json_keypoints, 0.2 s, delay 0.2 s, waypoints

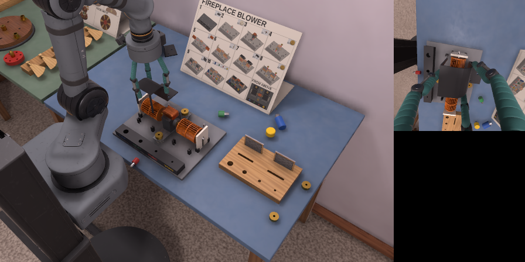R 420 85 154, 0 0 -100, 61 79 0, 88. Base. Camera -144 -595 940, 49 43 -76, 63 -78 -3
{"arm": {"points": [420.5, 85.1, 273.7, 387.3, 42.1, 153.8, 453.4, 127.6, 153.6]}, "base": [0.0, 0.0, 0.000]}

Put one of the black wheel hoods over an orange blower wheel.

{"arm": {"points": [421.5, 85.5, 251.1, 391.7, 46.8, 131.2, 451.1, 123.6, 131.0]}, "base": [0.0, 0.7, 0.000]}
